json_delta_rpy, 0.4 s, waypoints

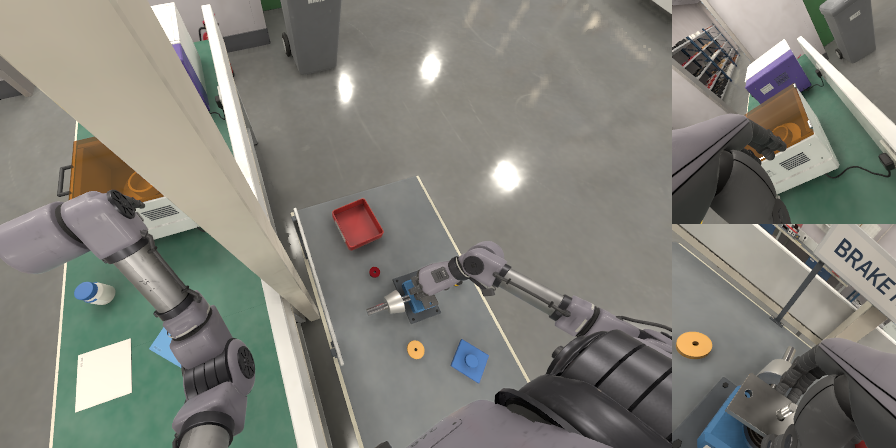R 201 -342 106, 1 2 -100, 19 98 2, 40, tips 14 19 124, 23 74 126, 5 74 125, -11 40 59, -27 38 54. L 607 215 428, 0 0 -100, -100 0 0, 96, tips 15 12 123, 26 -105 124, 5 -106 125, -16 -106 122, -40 -102 103. Base. Head -30 66. Camera 211 -29 945, 35 -20 -91, -50 -87 0

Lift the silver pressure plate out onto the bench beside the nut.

{"right": {"position": {"x": 13.3, "y": 7.8, "z": 50.7}, "rotation": {"roll": 0.1, "pitch": 0.0, "yaw": 0.2}, "grip": 0.28, "thumb": {"thumb_x": 2.3, "thumb_y": 7.5, "thumb_z": -0.8}, "index": {"index_x": 0.0, "index_y": -5.0, "index_z": -0.8}, "middle": {"middle_x": 0.0, "middle_y": -5.0, "middle_z": -0.9}, "ring": {"ring_x": 0.0, "ring_y": 1.0, "ring_z": -3.0}, "little": {"little_x": -0.1, "little_y": 1.2, "little_z": -2.6}}, "left": {"position": {"x": 0.2, "y": -0.5, "z": 0.0}}, "base": {"forward": 0.1, "left": 0.1, "turn_left": 0.0}, "head": {"pan": 0.0, "tilt": -0.1}}
